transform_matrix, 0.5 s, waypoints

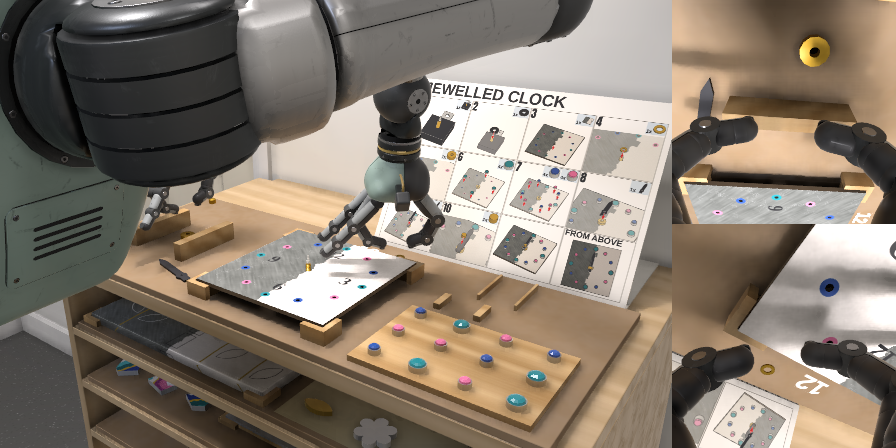R 586 -89 63, 8 8 -99, -65 76 1, 28, tips 0 -28 128, 23 101 131, 0 18 131, -23 102 130. L 494 257 79, 1 -8 -100, 100 0 0, 35, tips 0 28 129, 23 -103 129, 0 -24 131, -23 -100 132. Base. Camera -210 -577 465, 75 56 -36, 59 -80 -1
right matrix: -0.754 -0.653 0.079 0.586 -0.647 0.758 0.083 -0.089 -0.114 0.012 -0.993 0.063; gripper: 0.028; thumb: 0.000 -0.028 0.128; index: 0.023 0.101 0.131; middle: 0.000 0.018 0.131; ring: -0.023 0.102 0.130
left matrix: -0.003 1.000 0.005 0.494 0.997 0.003 -0.079 0.257 -0.079 0.005 -0.997 0.079; gripper: 0.035; thumb: 0.000 0.028 0.129; index: 0.023 -0.103 0.129; middle: 0.000 -0.024 0.131; ring: -0.023 -0.100 0.132
base: 0.000 0.000 0.000

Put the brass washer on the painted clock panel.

right matrix: -0.928 -0.368 0.048 0.623 -0.367 0.929 0.039 -0.072 -0.059 0.018 -0.998 0.063; gripper: 0.019; thumb: 0.000 -0.021 0.130; index: 0.023 0.103 0.129; middle: 0.000 0.017 0.131; ring: -0.023 0.103 0.129
left matrix: -0.010 1.000 0.009 0.494 1.000 0.010 -0.005 0.302 -0.005 0.008 -1.000 0.091; gripper: 0.031; thumb: 0.000 0.025 0.129; index: 0.023 -0.102 0.129; ring: -0.023 -0.103 0.130
